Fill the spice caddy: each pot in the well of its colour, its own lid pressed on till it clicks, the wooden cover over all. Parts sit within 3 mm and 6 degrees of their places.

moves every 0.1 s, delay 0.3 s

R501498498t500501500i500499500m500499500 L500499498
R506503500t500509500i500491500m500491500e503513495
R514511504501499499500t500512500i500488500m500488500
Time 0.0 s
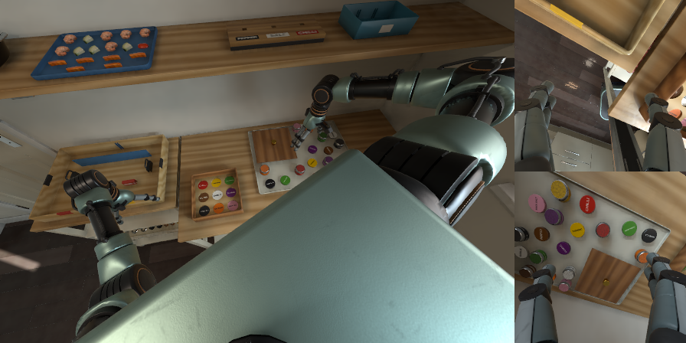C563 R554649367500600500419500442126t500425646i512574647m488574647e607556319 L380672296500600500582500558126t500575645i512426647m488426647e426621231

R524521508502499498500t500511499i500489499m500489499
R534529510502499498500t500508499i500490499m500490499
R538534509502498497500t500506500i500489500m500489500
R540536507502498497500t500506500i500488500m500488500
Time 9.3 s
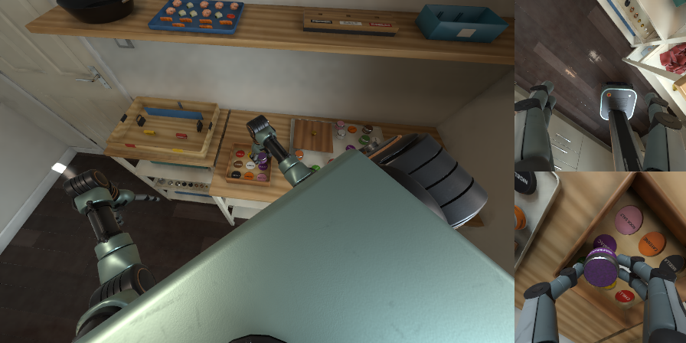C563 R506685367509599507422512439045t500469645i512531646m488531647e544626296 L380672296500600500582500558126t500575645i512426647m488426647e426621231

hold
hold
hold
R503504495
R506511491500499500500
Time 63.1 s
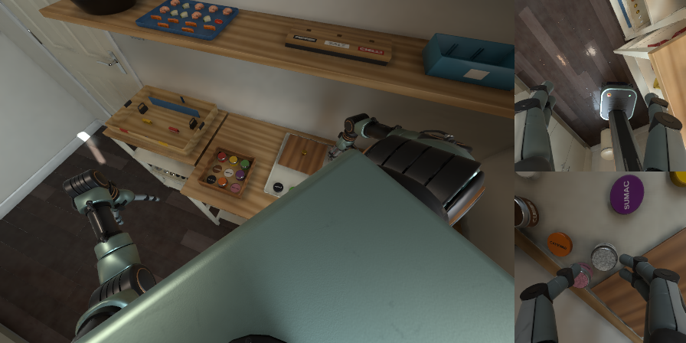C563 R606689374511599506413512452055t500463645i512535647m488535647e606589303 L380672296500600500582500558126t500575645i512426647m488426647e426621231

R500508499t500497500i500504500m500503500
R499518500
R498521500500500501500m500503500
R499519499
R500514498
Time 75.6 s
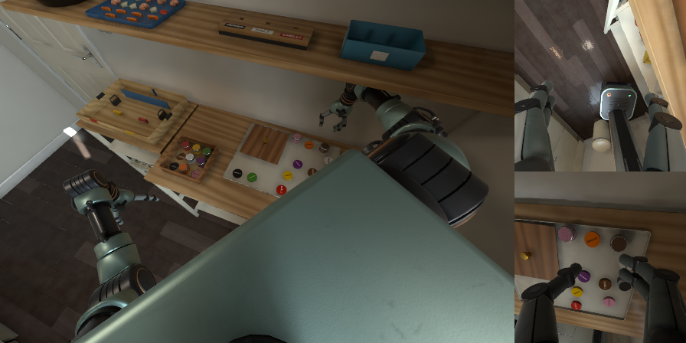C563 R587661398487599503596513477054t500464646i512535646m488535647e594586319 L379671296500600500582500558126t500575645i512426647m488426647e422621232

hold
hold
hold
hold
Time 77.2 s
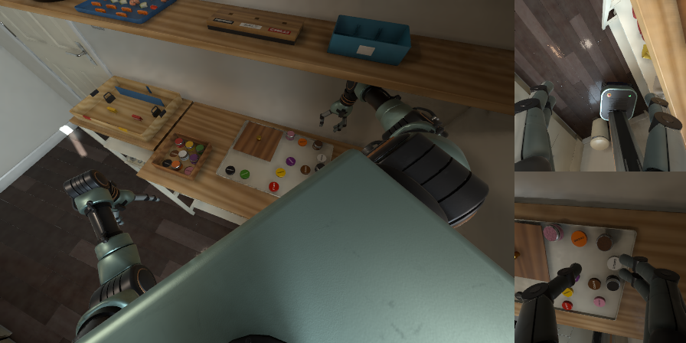C563 R588662397488599503596513477054t500464646i512535646m488535647e597585317 L380672296500600500582500558126t500575645i512426647m488426647e426620231

R499520498e498522501 L500520498e500520501
R500517498e499520501 L500517498e500520501
R501518498e499521501 L500519498e500520501
R501519498e498522501 L500520499e499520502
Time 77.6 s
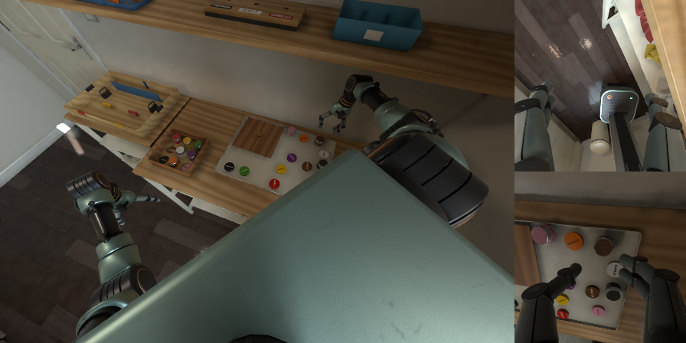C563 R588663397488599503596513477054t500464646i512535646m488535647e597586317 L380674295500600500582500558126t500575645i512426647m488426647e426620230

R500518499e498521501 L500519499e499520502
R499518498e499522501 L500519499e500520501
R499515498e501519500 L500516499e500520501
R500508498e502513500 L500509499e499516502
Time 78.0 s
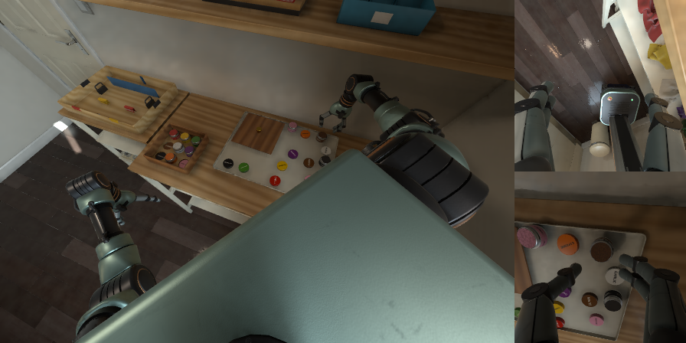C563 R588663397488599503596513477054t500464646i512535646m488535647e597586318 L380673296500600500582500558126t500575645i512426647m488426647e426620231

hold
hold
hold
hold
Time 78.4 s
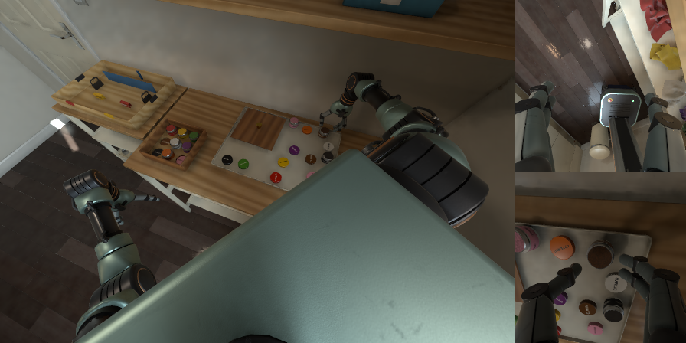C563 R588661397488599503596513477054t500464646i512535646m488535647e598585317 L380671296500600500582500558126t500575645i512426647m488426647e426620231

hold
R497506501t500496500i500504500m500504500
R495514503
R495520502
R498521500500500499500
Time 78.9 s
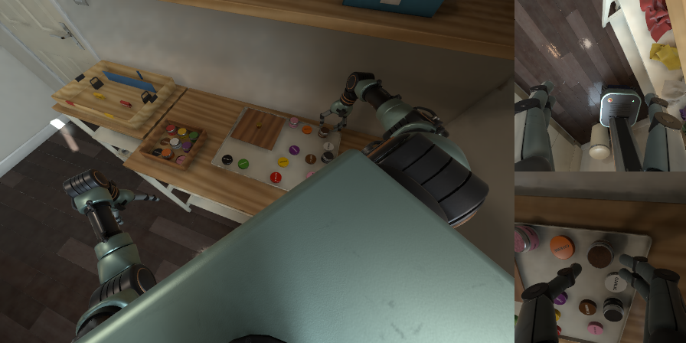C563 R588661397488599503596513477054t500464646i512535646m488535647e598586317 L380671296500600500582500558126t500575645i512426647m488426647e426621231

R499516498 L500500498
R500509497
hold
hold
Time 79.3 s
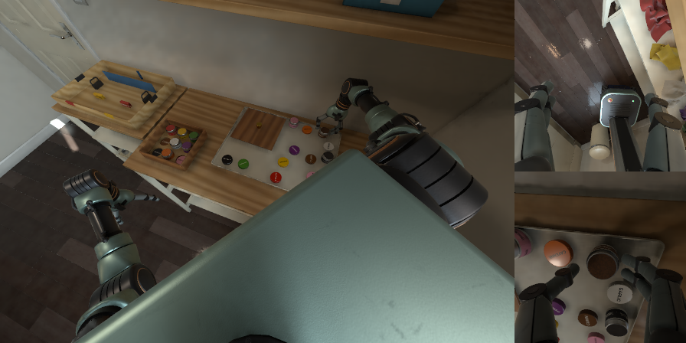C563 R586669399488599502596513477061t500461646i512538646m488538647e591592319 L380671296500600500582500558126t500575645i512426647m488426647e426621231

hold
R499499499t500504500i500496500m500496500
R499500499t500512500i500488500m500488500
Rt500512500i500488500m500488500
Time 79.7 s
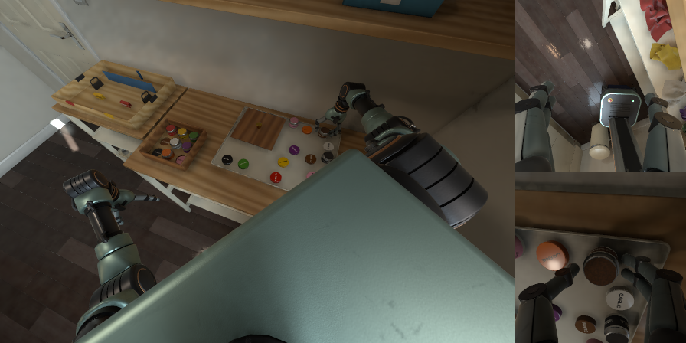C563 R586672398488599503597512477061t500460646i512538646m488539646e590593320 L380671295500600500582500558126t500575645i512426647m488426647e426621231

Rt500502499i500498500m500498500
Rt500504498i500498499m500498499
Rt500509498i500495499m500495499
Rt500510498i500493499m500493499
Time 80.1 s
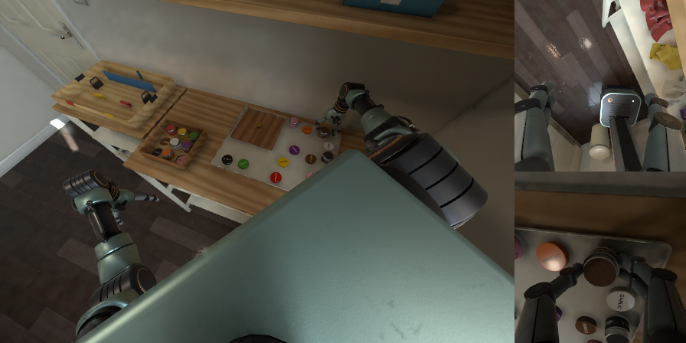C563 R586672398488599503597512477046t500468646i512531647m488531647e589593320 L380672295500600500582500558126t500575645i512426647m488426647e426621231

R500497499t500510498i500492499m500492499
R500491498t500510498i500491498m500491498
R499483498
R492471499
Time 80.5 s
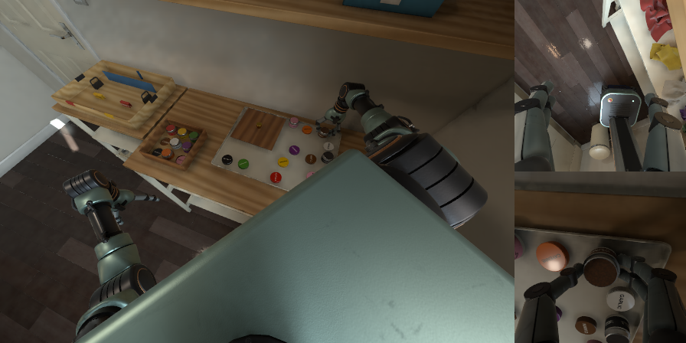C563 R586672398488599503597512477046t500469645i512531647m488531647e589593320 L380672295500600500582500558126t500575645i512426647m488426647e426621231

R482462501
R469466503500499500500
R460477504
R454488506500499500500
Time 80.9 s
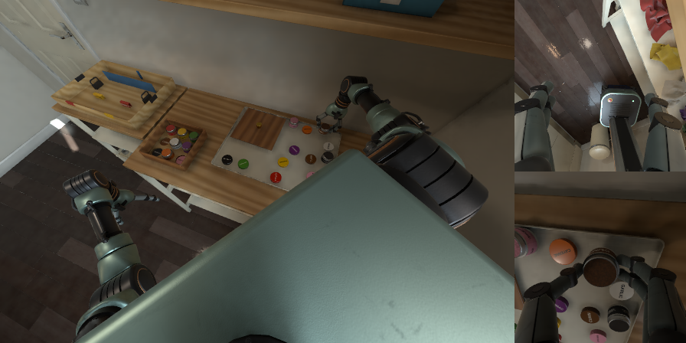C563 R584664399488599503597512477045t500469645i512531646m488531646e593590319 L380671295500600500582500558126t500575645i512426647m488426647e426621231

R453495506500498500500
R452498506
R454498505500499501500
R460498504501499501500
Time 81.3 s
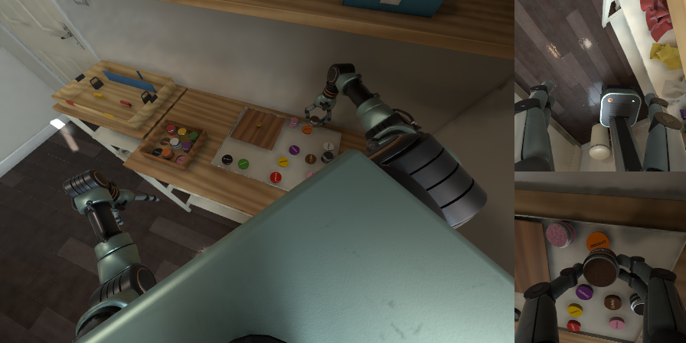C563 R566656402489599503597512478045t500469645i512531646m488531646e589591321 L380672296500600500582500558126t500575645i512426647m488426647e426621231

R470498503501499500500
R484498501
hold
hold
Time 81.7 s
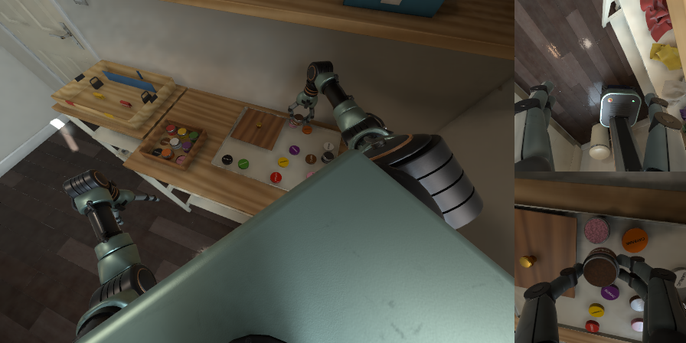C563 R549655404488599503597512480045t500469645i512531646m488531646e576598325 L380672295500600500582500558126t500575645i512426647m488426647e426621230

hold
hold
hold
B502502507
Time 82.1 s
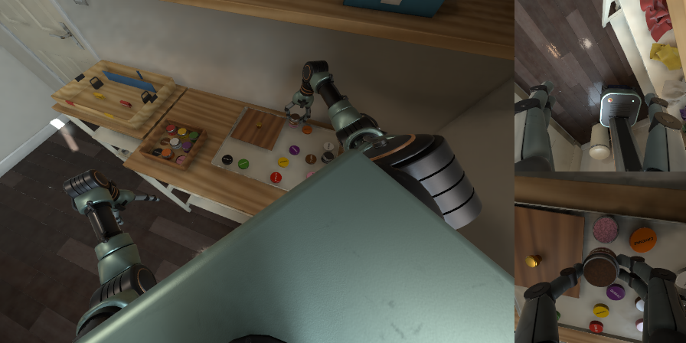C563 R546655405488599503597512481045t500469645i512531646m488531646e573599325 L380672295500600500582500558126t500575645i512426647m488426647e426621230

B506506519
B511510532
B515514544
B518517555
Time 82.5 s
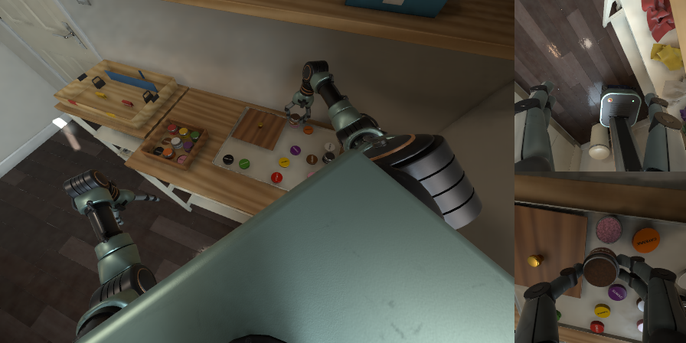C563 R546655405488599503597513481045t500469645i512531646m488531646e573599325 L380671295500600500582500558126t500575645i512426647m488426647e426621231

B520520564
B521522569
B523524575
B524524577
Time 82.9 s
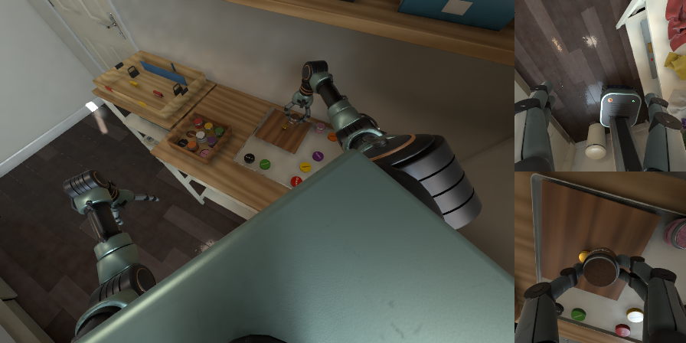C563 R545656405488599503597512481045t500469645i512531646m488531646e576599323 L380672295500600500582500558126t500575645i512426647m488426647e427621232

B523523575
B521522570
B520520564
B518518558
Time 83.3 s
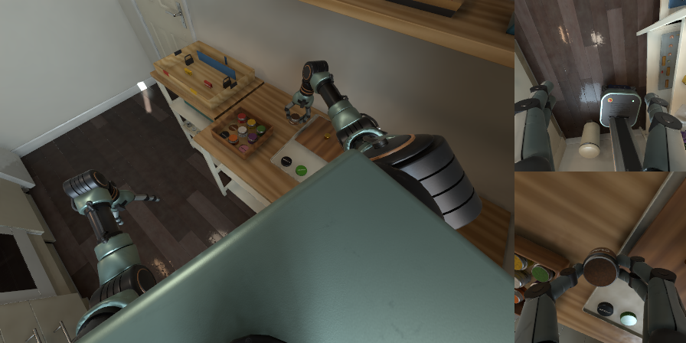C563 R546655405488599503597512481045t500469645i512531646m488531646e577599323 L380672295500600500582500558126t500575645i512426647m488426647e428621232

B515515547
B511511534
B507506521
hold
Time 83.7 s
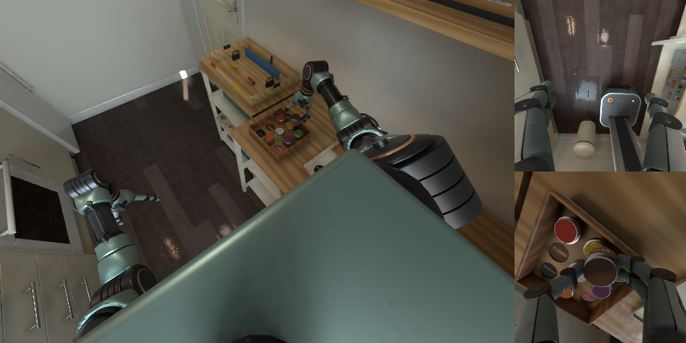C563 R546655404488599503597512481045t500469645i512531646m488531646e577599324 L381672295500600500582500558126t500575645i512426647m488426647e428621231

hold
hold
hold
hold
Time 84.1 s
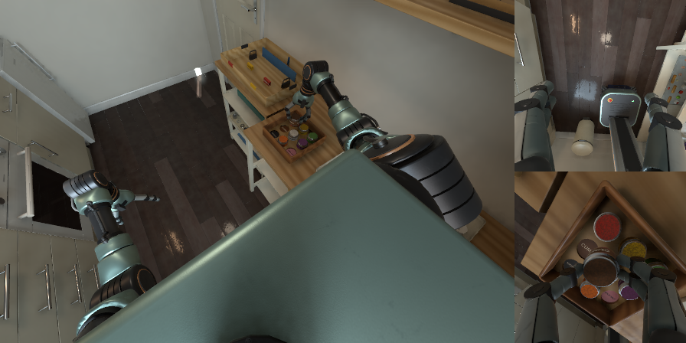C563 R547655404488599503597512481045t500469645i512531646m488531646e574599325 L381672295500600500582500558126t500575645i512426647m488426647e427621230

hold
hold
hold
hold
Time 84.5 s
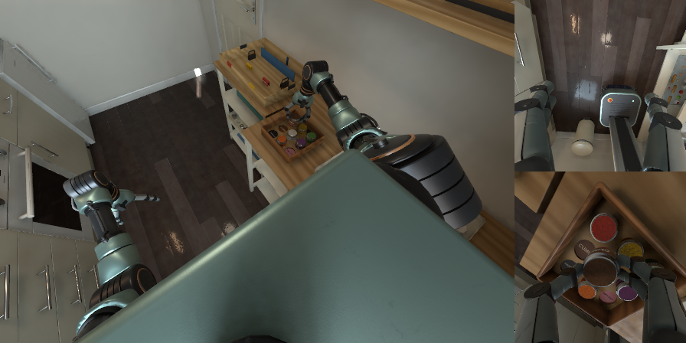C563 R546655405488599503597512481045t500469645i512531646m488531646e573599325 L380672295500600500582500558126t500575645i512426647m488426647e426621231

hold
R489499499
R479499499
R474499500500499500500
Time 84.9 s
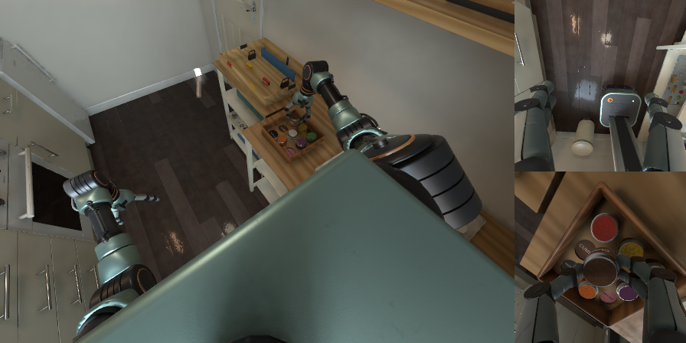C563 R546655405488599503597512481045t500469645i512531646m488531646e573599325 L380671295500600500582500558126t500575645i512426647m488426647e426621230

R476499500
R486499499
hold
hold
